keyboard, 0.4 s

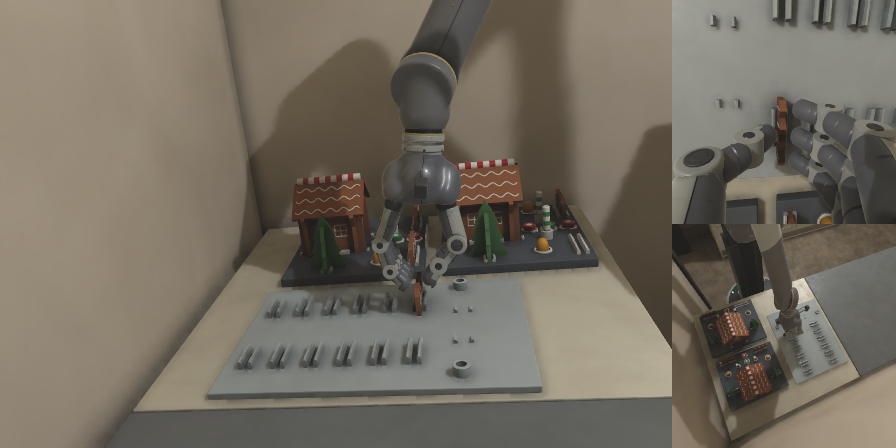R 71 380 911, -15 98 -11, -97 -13 19, 13, tips 0 -19 176, 30 17 178, 0 17 178, -30 17 178. Base. Camera 446, -4 30 95, 99 13 0

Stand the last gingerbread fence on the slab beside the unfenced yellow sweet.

> f15
